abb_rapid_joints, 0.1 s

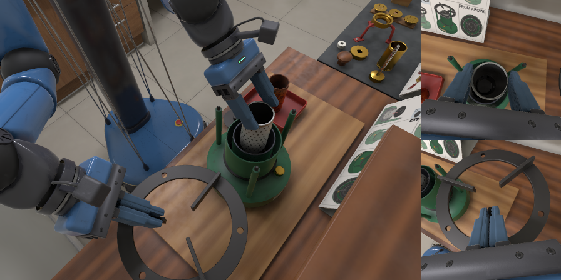R joints 26 26 95 35 -96 132, 641 -342 270, 56 37 -74, 56 -83 0, 6. L joints -35 32 87 -23 -85 -149, 655 -77 276, 65 2 -76, 2 -100 0, 57. Torso joints 767. Base. Camera 786 -357 681, -35 37 -86, 76 65 -3
T_ROB_R: MoveAbsJ [25.6,26.2,95.2,35.4,-95.6,132.3], vmax, fine, tool0;
T_ROB_R: g_MoveTo 5.7;
T_ROB_L: MoveAbsJ [-34.6,32.3,86.7,-22.6,-84.6,-149.1], vmax, fine, tool0;
T_ROB_L: g_MoveTo 57.1;
Set_torso [767.4];
Set_base [0.0,0.0,0.0];

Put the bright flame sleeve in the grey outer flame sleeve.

T_ROB_R: MoveAbsJ [25.8,26.1,95.5,35.8,-95.5,132.3], vmax, fine, tool0;
T_ROB_R: g_MoveTo 0.0;
T_ROB_L: MoveAbsJ [-34.6,30.0,83.2,-23.0,-79.1,-146.8], vmax, fine, tool0;
T_ROB_L: g_MoveTo 47.3;
Set_base [0.1,0.0,0.0];
